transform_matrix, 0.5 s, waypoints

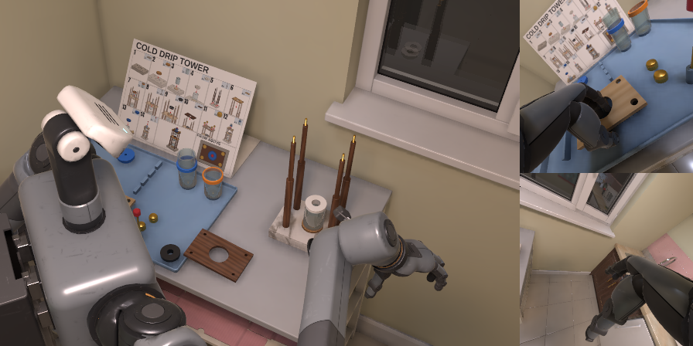R 542 -224 1279, 0 0 -100, 100 0 0, 96, tips 17 -13 122, 29 106 123, 6 107 125, -18 107 121. L 126 563 813, 0 0 -100, -78 -63 0, 42, tips 17 -18 124, 26 -76 125, 6 -76 125, -13 -40 66. Base. Camera -14 -780 2315, 30 62 -72, 91 -40 3
right matrix: 0.001 1.000 0.000 0.542 1.000 -0.001 0.000 -0.224 0.000 0.000 -1.000 1.279; gripper: 0.096; thumb: 0.017 -0.013 0.122; index: 0.029 0.106 0.123; middle: 0.006 0.107 0.125; ring: -0.018 0.107 0.121
left matrix: 0.629 -0.777 -0.001 0.126 -0.777 -0.629 -0.004 0.563 0.003 0.003 -1.000 0.813; gripper: 0.042; thumb: 0.017 -0.018 0.124; index: 0.026 -0.076 0.125; middle: 0.006 -0.076 0.125; ring: -0.013 -0.040 0.066
base: 0.000 0.000 0.000

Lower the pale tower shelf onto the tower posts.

left matrix: 0.629 -0.778 0.000 0.126 -0.778 -0.629 0.006 0.563 -0.005 -0.004 -1.000 0.814; gripper: 0.014; thumb: 0.017 -0.032 0.124; index: 0.025 -0.061 0.125; middle: 0.006 -0.060 0.125
base: 0.000 0.000 -0.001
